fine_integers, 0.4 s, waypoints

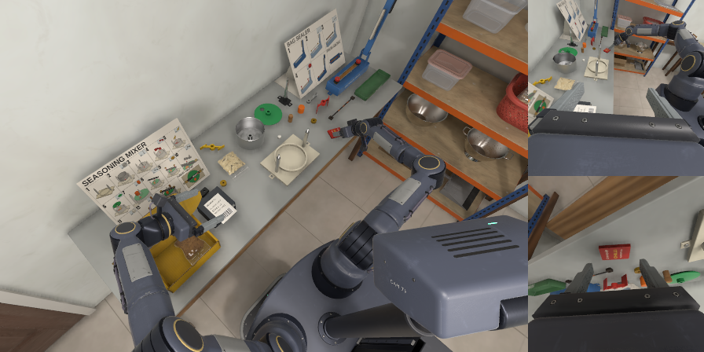R 416 -730 70, 52 -23 -82, 41 91 0, 81. L 452 40 396, -10 -90 -41, -99 4 14, 110. Base. Camera 129 186 1151, 31 -38 -87, -73 -69 4
41602,-73009,6955,5326,24870,-1640,8063,45240,3953,39580,15193,-14502,8249,11000,0,0,0

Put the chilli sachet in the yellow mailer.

43938,-74194,2966,5693,24824,-1718,8063,45272,3929,39565,15198,-14505,8244,11000,-1,-1,-1
